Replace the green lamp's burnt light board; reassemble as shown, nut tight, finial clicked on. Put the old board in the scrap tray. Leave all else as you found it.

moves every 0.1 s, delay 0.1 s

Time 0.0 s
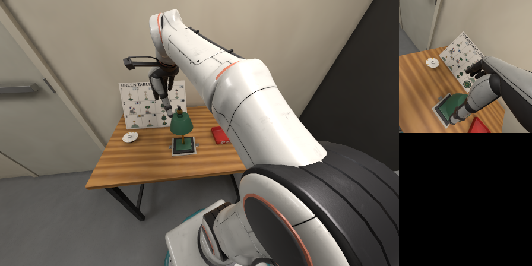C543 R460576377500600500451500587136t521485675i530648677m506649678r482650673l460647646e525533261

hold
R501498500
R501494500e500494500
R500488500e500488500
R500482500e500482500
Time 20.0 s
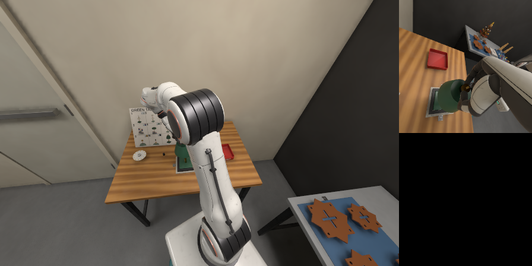C543 R477639382500600500595500468009t524542654i525584656m509561601r486557590l470556581e498541307

R502498500500467500500m500500496r500501496
R502498500501464500500t502515494m500500496r500501496l501501497
R502498500501472500500m500500496r500501496l500501497
R502499500501487500500
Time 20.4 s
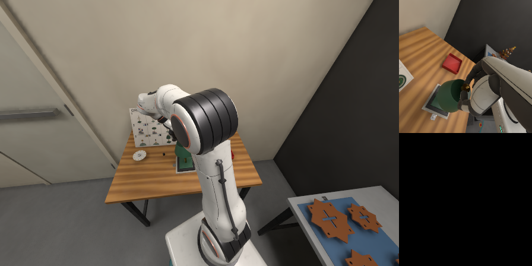C543 R477638382501600500599500514009t524543654i526584656m509562596r486558585l470558577e502537298

Rm500500496r500501496l500501497
hold
Rm500501497r500501497l500501497
R502498500500492500500t501513495i502487494m500502498r499502498
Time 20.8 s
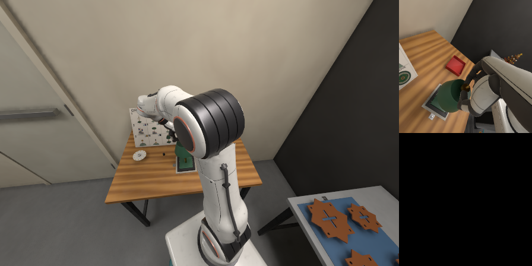C543 R477639382501600500598499520009t525543654i526584656m509562592r486559581l469559574e503536295

R502498501500477500500t501512496i502488495m500502498
R502498501500464501500i501489495r499502499
R502498501500455501500t500511496
R502498502501452501500i501490495
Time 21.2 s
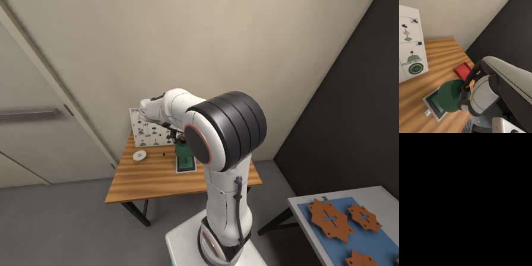C543 R478639383501600499582500557010t525543655i526584657m509564589r485561580l469559572e509534288

R502498502501451501500
R501498501501455501500t501511496
R501498501501461502500
R501497501501468502500
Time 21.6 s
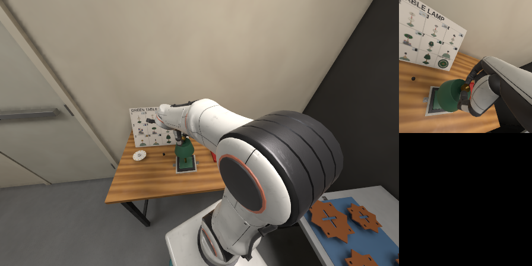C543 R477639383502600499525501597010t525543655i525584657m509564589r485561580l469559572e520532272

R502497501502474502500t500510496
R501497501502479502500
R501497501501482502500
R501497501500484501500
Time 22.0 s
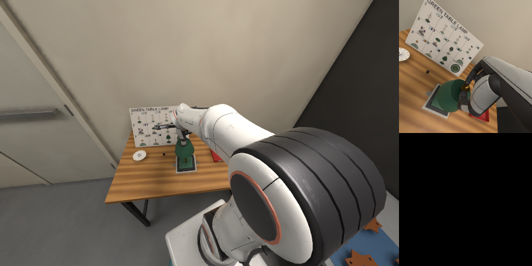C543 R477639383501600500487500599010t525542655i525584657m509564589r485561580l469559572e523532266

R501497501500485501500
R501497501501486501500
R501497501501487501500
R500497501500487502500
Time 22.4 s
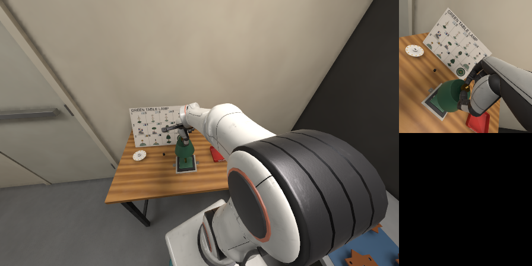C543 R477639383502600500465500594010t525542655i525584657m509564589r485561580l469559572e522532265

R500497502500486502500
R500497502500484501500
R500497501500483501500
R500497501499482501500
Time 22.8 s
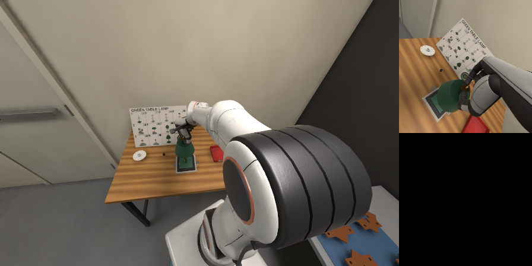C543 R477639384502600501445500583010t525542655i525584657m509564589r485561580l469559572e521532267

R500497501499479501500
R500497502500476501500
R499497502500473501500
R499498501499469501500
